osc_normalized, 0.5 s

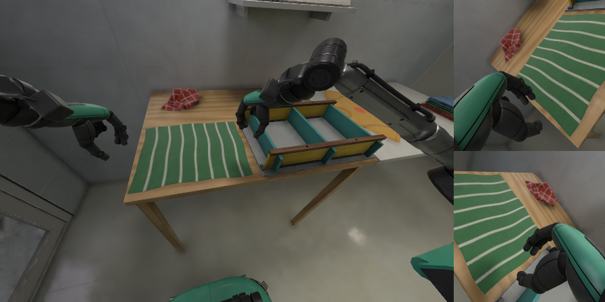R 500 -178 932, 1 1 -100, 90 43 2, 36, tips 15 21 124, 24 72 125, 7 72 125, -10 40 66, -22 39 59. L 497 171 926, -1 0 -100, -90 43 1, 37, tips 15 -21 125, 23 -73 126, 6 -72 125, -10 -40 66, -21 -39 60. Base. Head -14 33. Camera 189 -21 1197, 66 -20 -73, -23 -97 6

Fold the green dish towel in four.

[-0.097, 0.009, -0.043, -0.008, 0.002, 0.243, 0.26, 0.000, 0.000, 0.000, 0.000, 0.000, 0.000, 0.000, 0.000, 0.000, 0.000, 0.000, 0.000, 0.000, 0.000, 0.000, -0.034, -0.026, -0.243, -0.001, 0.001, 0.274, 0.23, 0.000, 0.000, 0.000, 0.000, 0.000, 0.000, 0.000, 0.000, 0.000, 0.000, 0.000, 0.000, 0.000, 0.000, 0.000, 0.000, 0.000, 0.000, 0.000, 0.000]
